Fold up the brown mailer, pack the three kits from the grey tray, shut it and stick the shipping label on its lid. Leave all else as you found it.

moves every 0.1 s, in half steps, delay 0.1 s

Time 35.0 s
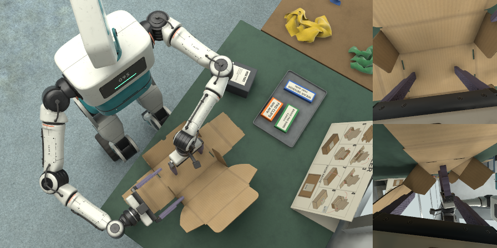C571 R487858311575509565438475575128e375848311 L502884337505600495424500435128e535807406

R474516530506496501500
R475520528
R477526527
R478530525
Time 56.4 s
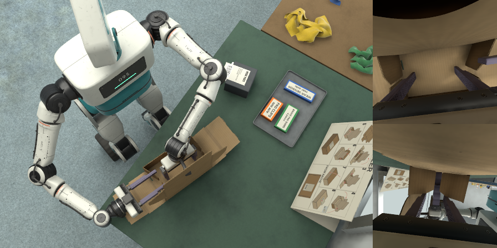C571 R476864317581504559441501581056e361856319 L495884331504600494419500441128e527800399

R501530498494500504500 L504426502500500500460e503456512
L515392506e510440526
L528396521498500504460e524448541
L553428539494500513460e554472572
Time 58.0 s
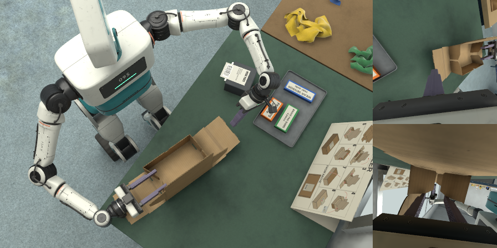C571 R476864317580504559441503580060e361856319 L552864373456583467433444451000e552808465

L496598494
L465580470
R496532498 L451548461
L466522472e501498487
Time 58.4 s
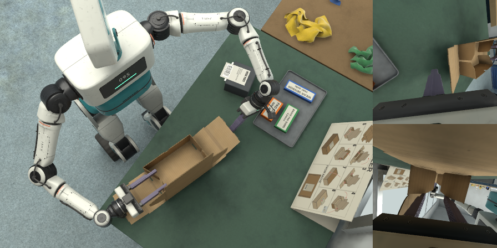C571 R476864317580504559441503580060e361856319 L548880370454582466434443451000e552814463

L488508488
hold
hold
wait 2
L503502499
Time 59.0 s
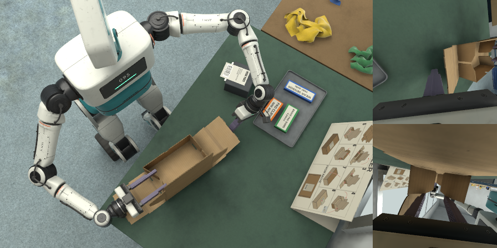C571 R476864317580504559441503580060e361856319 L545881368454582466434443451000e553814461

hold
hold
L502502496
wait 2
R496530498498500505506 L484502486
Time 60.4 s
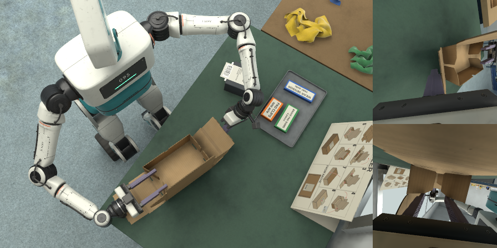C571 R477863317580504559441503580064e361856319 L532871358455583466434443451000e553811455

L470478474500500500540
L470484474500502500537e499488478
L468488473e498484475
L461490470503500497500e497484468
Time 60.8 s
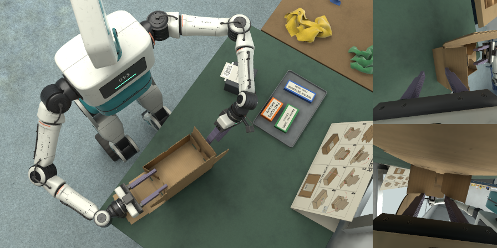C571 R477863317580504559441503580064e361856319 L526867353455583466433444451066e553808451

L457492468505500493500
L456492465506500492500
L454498465508500492500
L463508471507500494500
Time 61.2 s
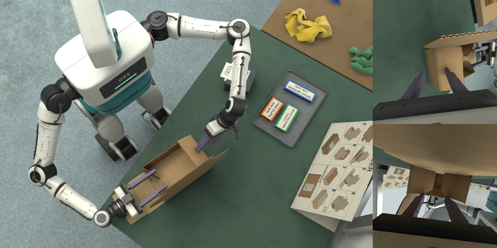C571 R476863316580504559441503580065e361856319 L517865347460586470430450449066e551805443

L469512476504500495500
L482512486
hold
hold
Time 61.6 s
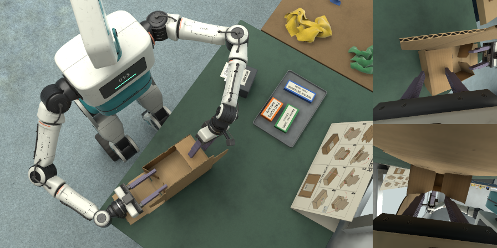C571 R476863316580504559441503580065e361856319 L512866343462588472429453448066e550803436

hold
L502510496499514488500
L503514493498528475500
L503516493499534471500e487482464
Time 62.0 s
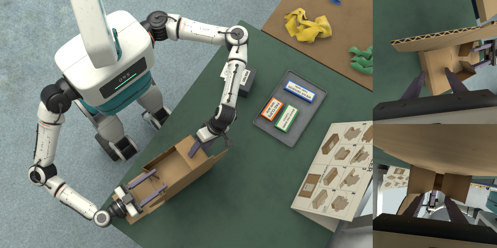C571 R476863316580504559441503580065e361856319 L512867343465590473423456454067e550803435

L504516495500534474500e487482466
L504518495500534474500e486484468
L505516493500534474500
L505510493498528475500
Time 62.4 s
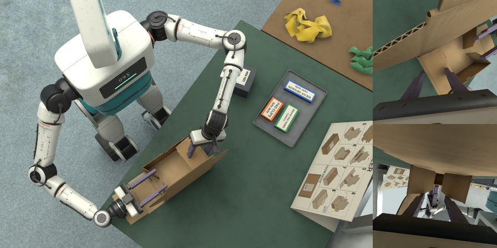C571 R476863316580504559441503580064e361856319 L513870342480596481405476479067e546799426

L508504492492522473518
L510500493491522472500
L510500493492522474500
L510500493492522473500
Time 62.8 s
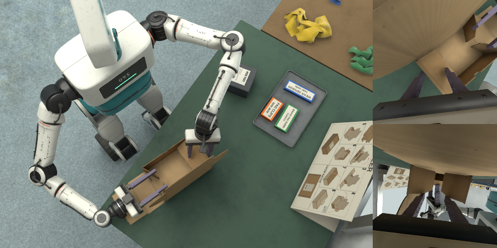C571 R476863316580504559441503580065e361856319 L514870341494597478400493494067e545796425

L508502497493522471500
L506496501493518466500
L505488502491516461500
L505486504491514457500
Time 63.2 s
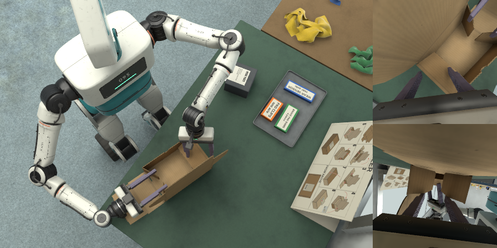C571 R476863316580504559441503580065e361856319 L515869340514595471402517509085e543792424

L505486504492516457500e476462476
L506494501499522467500
L507502499506530476500
L506508496511532481500
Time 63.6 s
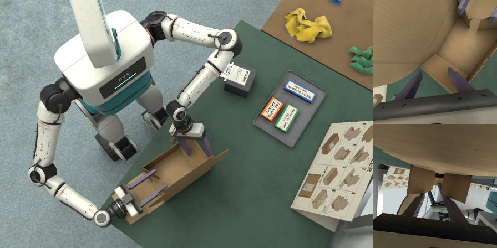C571 R476863316580504559441503580065e361856319 L516866340534586462414545525085e539785420

L506510496511532481500
L507520499509528484500
L511530500508522486500
L515524505507518488500
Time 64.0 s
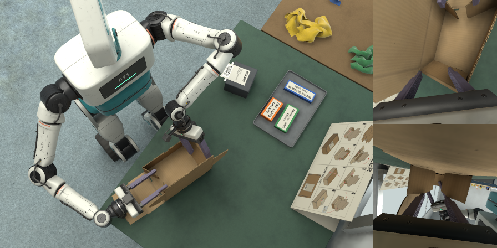C571 R476863316580504559441503580065e361856319 L516868340536584459426552543085e539785419

L520514509509516489500
L529512515508510492500
L531514518
L527518518
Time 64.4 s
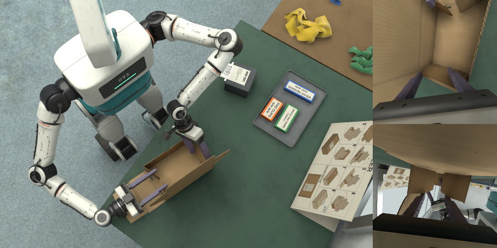C571 R477863317581503559441503580063e361856320 L517869340534583457433554551085e540785421

L523522517e496498498
L522532519e496502494
L520540520510498493500
L517550521
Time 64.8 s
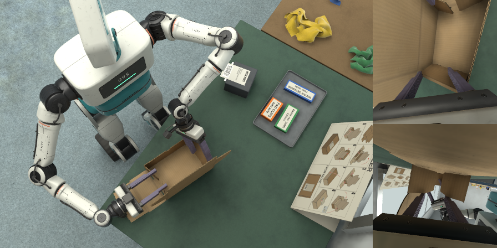C571 R476863317580503559441504580063e361856320 L517870341534583456433555551086e540785422

L510550517
L505552513517496490500
L498552510525494487500
L496550509524498491500
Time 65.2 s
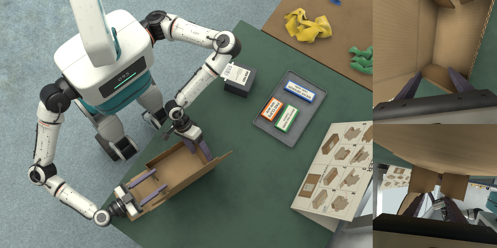C571 R476863317580503559441503580064e361856320 L517871340544580459436560548088e536786415

L498548510518504499507
L497546512
hold
hold
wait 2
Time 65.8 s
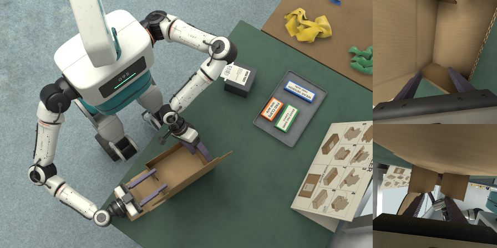C571 R476863317580504559441503580064e361856320 L517872340547579461437561547088e535786412

R497536497500500509497 L502534505509514515510
R496538498501500512500 L507522499505520519503
R499546497500500511497 L513508495503516514500
R501552498 L516500494
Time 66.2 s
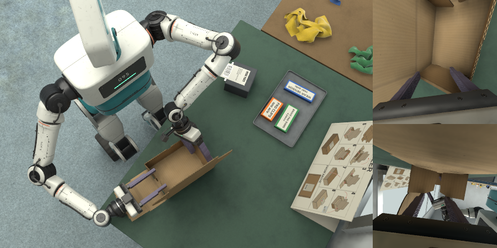C571 R476863317580503559440501580063e361856320 L517872340539582457436557552098e538786417

L518498499
L520500509
R497550497497502512500 L527504514
R497550497 L530506515
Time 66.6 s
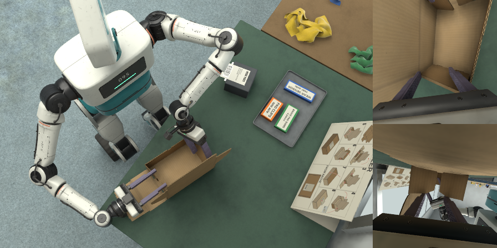C571 R476863317580502560440501580060e361857320 L518870339534583456436555554092e540786421

L534510517
L530512515
hold
hold
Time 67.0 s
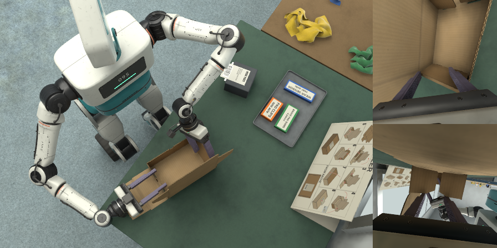C571 R476863317580502560440501580060e361857320 L521869341533583455435554553091e542786425

hold
L513510501507500494500
R499550497497502512506 L505508493508504492479
R504550500 L496506485511514490500e483488475
R511550505 L487506479513522486500e477484468
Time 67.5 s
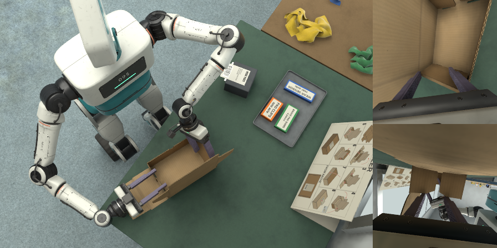C571 R476863317580502560440501580060e361857320 L521869340534583456436554555091e542786424

R514550508 L479506478513526486500
R514552508 L482512481513526486500
L489522486508516492500
L496532494
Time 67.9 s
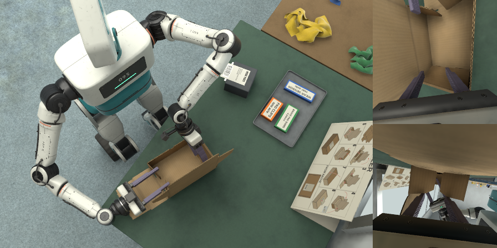C571 R479863319580502560440501580064e363857320 L517870336535584458453555570070e537783418

L503532499500500500500
L506528501
L513518506
L520512509
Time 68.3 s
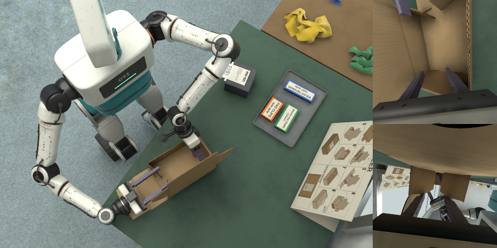C571 R480863319580502560440501580064e363858320 L517876336535584458456555571070e537787416

L525506513
L534508517
L539508520
L541510520
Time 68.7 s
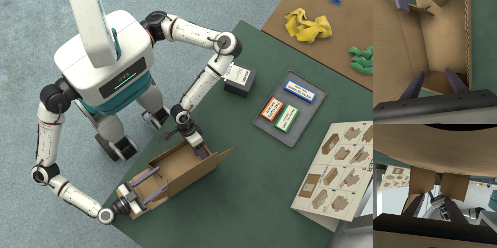C571 R480863319580502559441501580064e363858320 L519876338532584456455555570070e541787421

L536514518
L529518513
L523522508
L523524508e498502495
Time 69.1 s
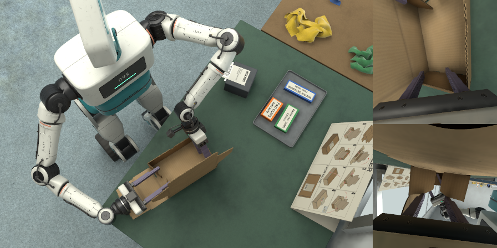C571 R480863319580502559441501580064e363858320 L521877340532584456455555570070e542788423

L523520508
hold
hold
R496548500497500512506 L516506503505498493521
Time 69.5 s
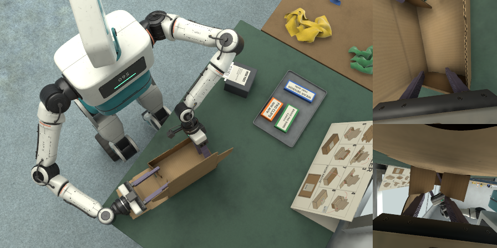C571 R480863319580501559441501580064e363858320 L522878340532584456455555570070e541788422

R496546500 L509496500
L506482501
L505474502
L506468501
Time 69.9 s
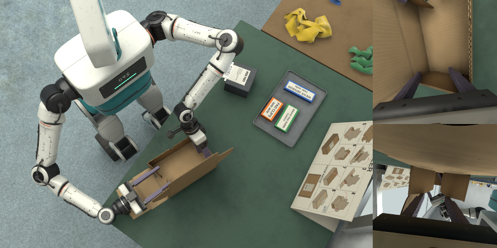C571 R480863319580502560440500580068e363858320 L522876340534584457455554571091e541787421

L508468501501498498500
L512476503497490503500
L515486506494480508500
L516496507495476507500
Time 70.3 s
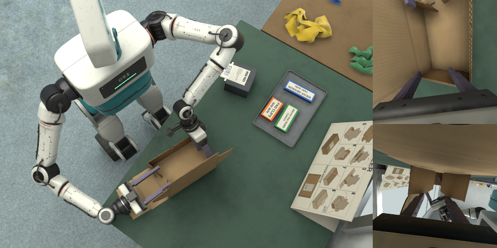C571 R480863319580502560440500580068e363858320 L522870340534584457452555568091e541784424

L516500507498476499500
L518504508502480495500
L518510508505486493500e489492484
L518516510
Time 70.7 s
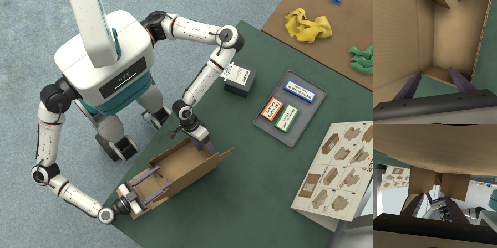C571 R480863319580501560440500580068e363858320 L524869341539583460439556557091e540784422

L517524512
L516532514
L515538515507498494500
L515540515
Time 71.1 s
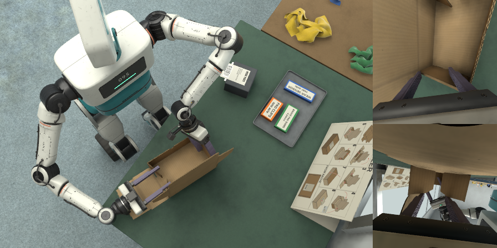C571 R480863319580501559441500580068e363858320 L523871342539583460439556556090e540784422

L513546519
L513546519
hold
hold
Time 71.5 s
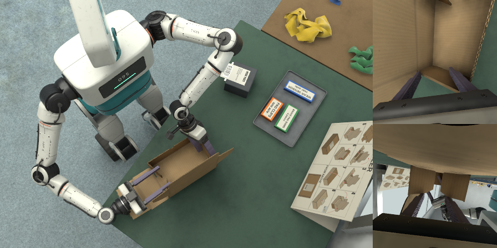C571 R480863319581502559441500581068e363858320 L523872342542580457441560554093e540785421

R495548498496500514500
hold
R495548498497500512500
L513542519515496505504
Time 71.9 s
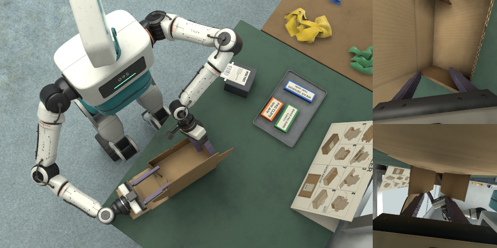C571 R480863319581502559441500581068e363857320 L523872342543580457441561554093e540786421

R496544500 L508540517512498507500
R497538501 L503538514511498509500
R501528503 L501534512510500513500
R503514503 L501526507507500514500
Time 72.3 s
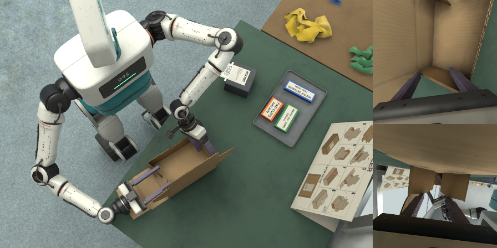C571 R480863319581503559441500581069e363857320 L523872342542580457441560554097e540786421

R505494504 L504518506505500513500
R505472504494498504500 L505510502506500511500
R497464497476498505500 L503498497
R486476487457496508500 L496486489507498505460
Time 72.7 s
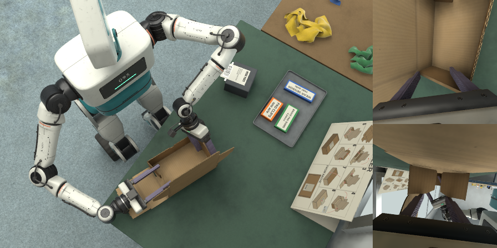C571 R480860320580507559441499580070e362855318 L523872342537582455438557554098e542786425

R477484483448492508500 L478484480503500503460
R471488481448490508460 L465492471501500503460e476490461
R465492476450488509460 L468510477
R461496474450484509460 L481520488500500500460
